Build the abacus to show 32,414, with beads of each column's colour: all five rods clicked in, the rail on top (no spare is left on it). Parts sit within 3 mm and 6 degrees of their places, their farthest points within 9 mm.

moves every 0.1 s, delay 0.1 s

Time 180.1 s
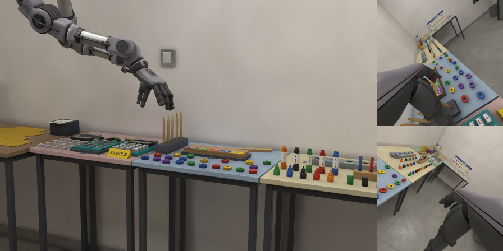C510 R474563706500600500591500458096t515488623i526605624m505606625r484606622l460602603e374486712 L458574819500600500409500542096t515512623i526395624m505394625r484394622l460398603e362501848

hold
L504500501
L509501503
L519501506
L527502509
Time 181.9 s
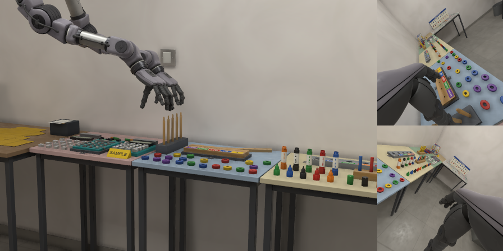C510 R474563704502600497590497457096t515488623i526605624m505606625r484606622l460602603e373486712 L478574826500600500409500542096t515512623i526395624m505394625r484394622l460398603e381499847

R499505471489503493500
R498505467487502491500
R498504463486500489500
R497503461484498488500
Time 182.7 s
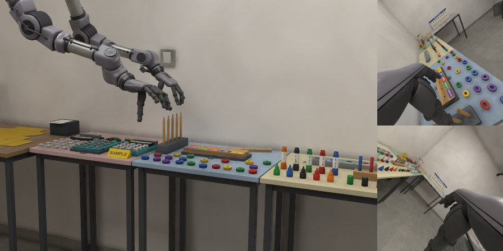C510 R472565674533586461585455473096t515488623i526605624m505606625r484606622l460602603e364493707 L478574826500600500409500542096t515512623i526395624m505394625r484394622l460398603e381499847

R490501480489484492500
R493498488495482492500e485509492
R496493494502481492500e487507493
R496493500507481495500
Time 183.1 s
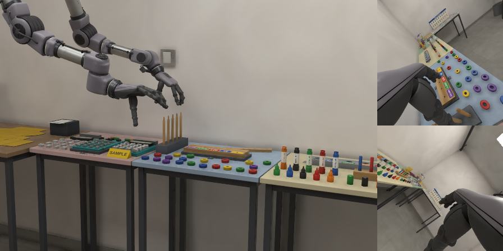C510 R470564668553577465582443498096t515488623i526605624m505606625r484606622l460602603e358497704 L478574826500600500409500542096t515512623i526395624m505394625r484394622l460398603e381499847

R491496501510483500500
R484502500510485506500
R481506499510488510500
R479507497509491512500
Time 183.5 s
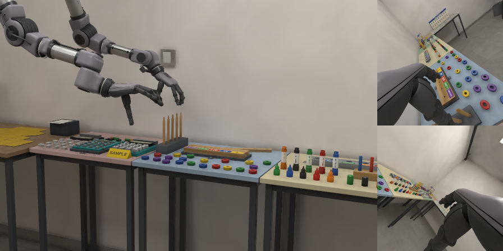C510 R465565669553584488585448509096t515488623i526605624m505606625r484606622l460602603e354499702 L478574826500600500409500542096t515512623i526395624m505394625r484394622l460398603e381499847

R477508494508494514500
R477509494507496514500
R480507493506499512500
R483505492504500510500
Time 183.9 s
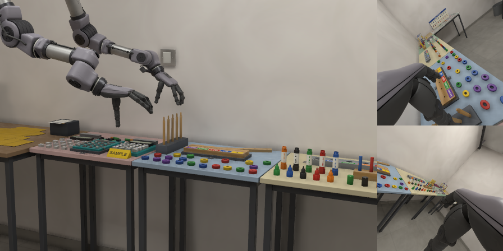C510 R456568668538592500592462510096t515488623i526605624m505606625r484606622l460602603e352499700 L478574826500600500409500542096t515512623i526395624m505394625r484394622l460398603e381499847

R487504494502500508500
R491503496501500506500
hold
hold
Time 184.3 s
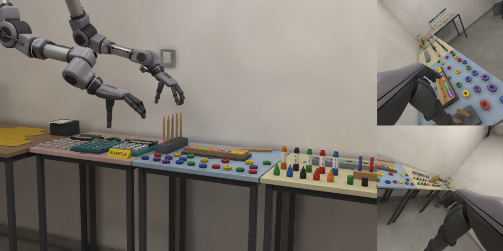C510 R450570665528596503595472509096t515488623i526605624m505606625r484606622l460602603e350500699 L478574826500600500409500542096t515512623i526395624m505394625r484394622l460398603e381499847

hold
B500500501
B501499504
B502498511
B504496519
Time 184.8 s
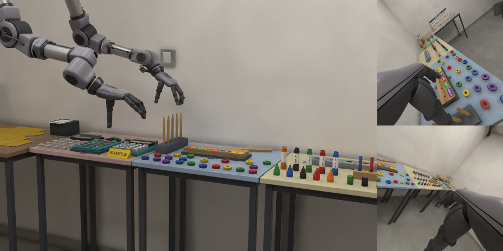C510 R452570667528596503595472510096t515488623i526605624m505606625r484606622l460602603e351500699 L478574827500600500409500541096t515512623i526395624m505394625r484394622l460398603e380499847

B506495526
B507493533
B509492540
B510491546
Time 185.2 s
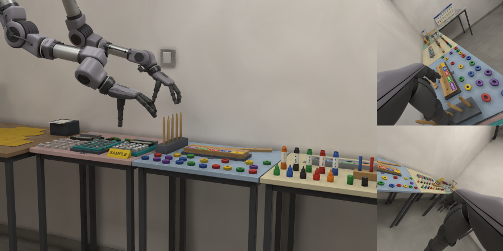C510 R462570675528596505594472519096t515488623i526605624m505606625r484606622l460602603e359500697 L473574837500600500405500532096t515512623i526395624m505394625r484394622l460398603e374499848

B512490553
B513489558
B514487564
B515486569
